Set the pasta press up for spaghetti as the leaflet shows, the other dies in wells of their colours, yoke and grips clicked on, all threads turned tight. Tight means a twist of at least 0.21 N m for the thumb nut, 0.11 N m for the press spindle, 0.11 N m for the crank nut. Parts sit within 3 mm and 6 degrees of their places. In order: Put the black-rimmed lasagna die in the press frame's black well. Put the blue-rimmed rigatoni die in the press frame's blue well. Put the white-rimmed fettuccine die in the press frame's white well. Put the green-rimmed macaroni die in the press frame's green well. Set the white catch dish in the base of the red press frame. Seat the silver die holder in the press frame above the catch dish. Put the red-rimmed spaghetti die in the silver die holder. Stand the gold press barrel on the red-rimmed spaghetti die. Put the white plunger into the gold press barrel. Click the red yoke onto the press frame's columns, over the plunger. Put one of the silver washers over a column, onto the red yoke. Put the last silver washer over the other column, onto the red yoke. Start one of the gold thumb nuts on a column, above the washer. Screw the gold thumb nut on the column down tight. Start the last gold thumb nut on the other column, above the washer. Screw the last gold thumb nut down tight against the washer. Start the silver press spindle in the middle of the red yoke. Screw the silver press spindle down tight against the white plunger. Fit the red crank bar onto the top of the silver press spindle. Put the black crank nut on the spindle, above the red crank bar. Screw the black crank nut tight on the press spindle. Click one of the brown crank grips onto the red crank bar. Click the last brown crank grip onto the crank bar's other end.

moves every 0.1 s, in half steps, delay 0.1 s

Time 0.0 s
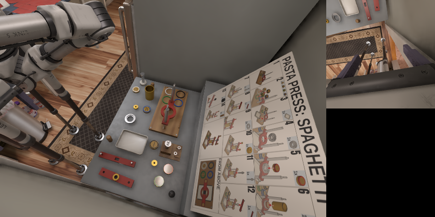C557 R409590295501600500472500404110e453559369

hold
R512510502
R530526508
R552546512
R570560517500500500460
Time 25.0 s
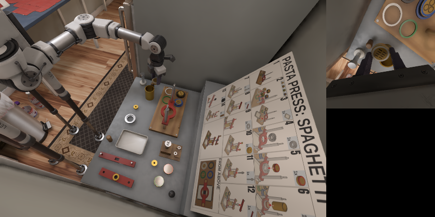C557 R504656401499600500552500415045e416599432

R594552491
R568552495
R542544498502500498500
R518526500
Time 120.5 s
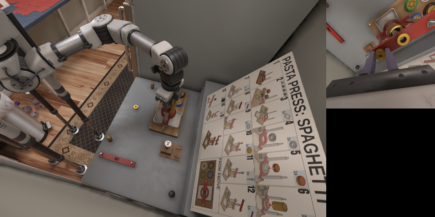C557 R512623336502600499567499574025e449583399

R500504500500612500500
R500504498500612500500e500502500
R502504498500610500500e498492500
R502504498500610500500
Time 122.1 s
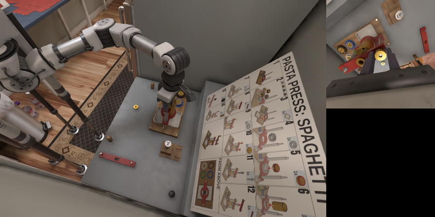C557 R513624336500600499445499416036e451586398

R500498502500432500500
R500500502500410500500
R500500502500394500500
R500498502500388500500
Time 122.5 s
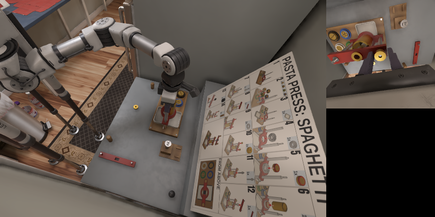C557 R513624336500600499487499401036e450584399

R500498500500386500500
R500500500500384500500
R500500500500384500500
R500498500500384500500
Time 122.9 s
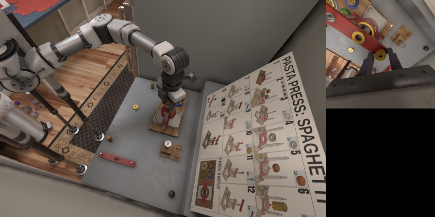C557 R513624336500600499567499425036e449581399

R498500502500384500500
R498500500500384500500
R500500500500386500500
R500500500500386500500
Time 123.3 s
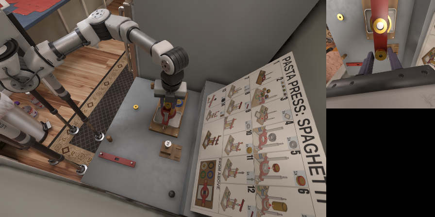C557 R512624336501600499600499503036e448577399

R500498500500384500500
R500498502500384500500
R500498500500384500500
R500500500500384500500
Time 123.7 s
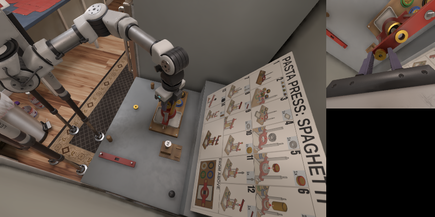C557 R512624336501600499562500578036e447573398

R500500498500386500500e500496498
R500500500500386500500
R500500500500384500500e502504500
R500500500500384500500e502506500
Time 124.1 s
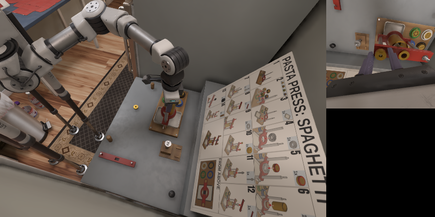C557 R512624336500600499480501598036e446570397

R500500500500384500500
R500500500500384500500e500500500
R500498500500384500500e502506502
R500500500500388500500
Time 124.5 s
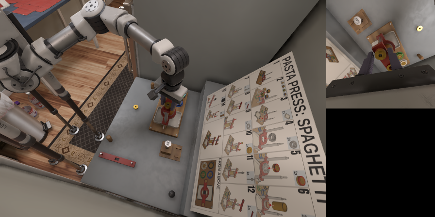C557 R512624336500600499412501548036e446570397

R502500500500398500500
R500500500500410500480
R500500502500432500500
R500500500500456500500
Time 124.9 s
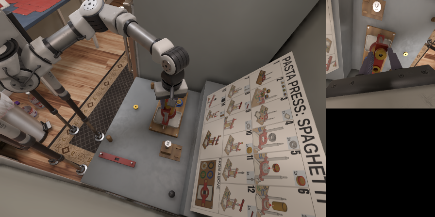C557 R513624336501600499404500473036e446567397

R500500500500478500500
hold
hold
hold
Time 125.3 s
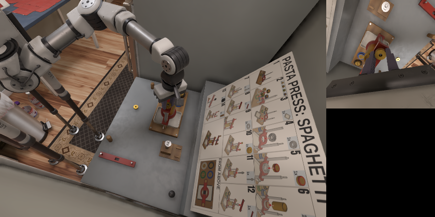C557 R512624336500600499412500453026e445566396

hold
R500500500500520500500
R500500500500546500500
R500500500500570500500
R500500500500590500500
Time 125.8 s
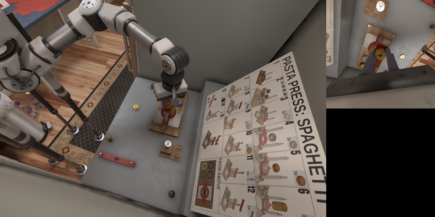C557 R512624336500600499403500475026e445567397

R500500500500604500500
R500500500500612500500
R500500498500614500500
R500500498500614500500e508528504
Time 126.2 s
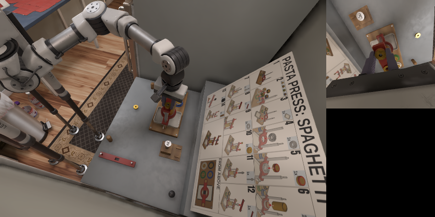C557 R513624336500600499414501551026e447571398

R500500498500614500500
R498502498500614500500
R498502498500616500500
R498502500500616502500
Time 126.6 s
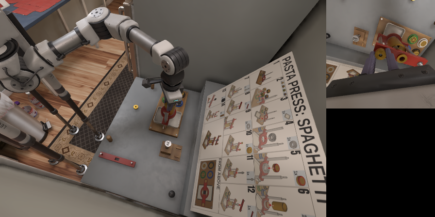C557 R513624336501600500483501598026e448576399

R498502500500614502500
R500502498500614500500
R500502498500616500500
R500502498500616502500
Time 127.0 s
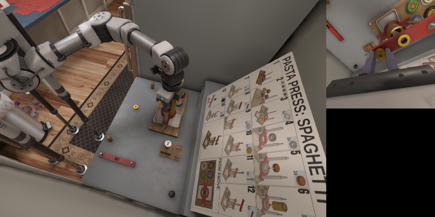C557 R513624336501600500564500577026e449580399

R498502498500614502500
R500502498500614502500
R500502500500616502500
R500502500500616500500e500498500
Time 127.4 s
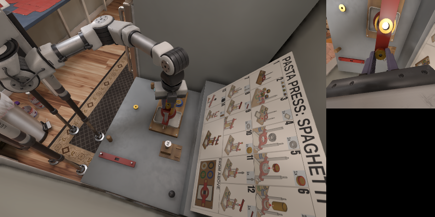C557 R513624336501600500600499501025e450583399

R500502500500614502500
R500502498500614502500
R500502498500616502500
R500502498500616502500
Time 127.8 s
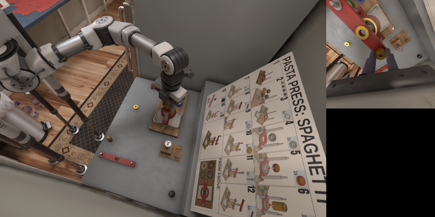C557 R512624336501600499566499425025e450584399

R500502500500614502500e498492500
R500502500500612500500e496480500
R500502498500604500500
R500502498500590502511
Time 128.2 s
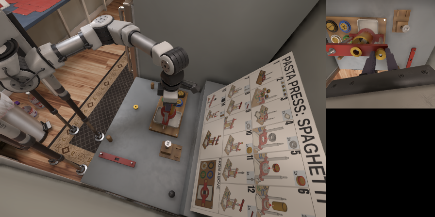C557 R512624336501600499487499401025e450583399

R500502498500566500500
R500502498500540500500
R500500498500502500500
R500498500500464500500
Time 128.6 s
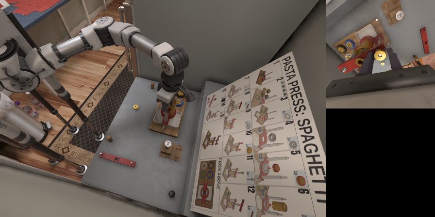C557 R512624336500600499448499414036e450584399

R500498502500432500500
R500500502500410500500
R500500500500394500500
R500500500500388500500
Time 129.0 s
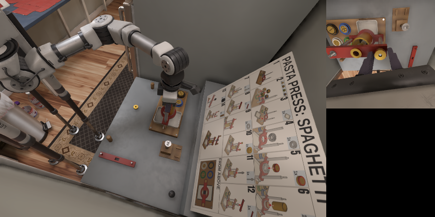C557 R512624336501600499501499400036e450583399

R500500500500386500500
R500500500500384500500
R500500502500384500500
R500500500500384500500
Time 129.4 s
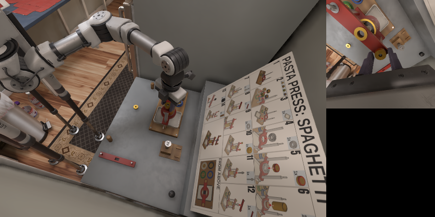C557 R512624336500600499577499436036e449579399

R500500500500384500500
R502500500500384500500
R500498500500384500500
R500500500500386500500
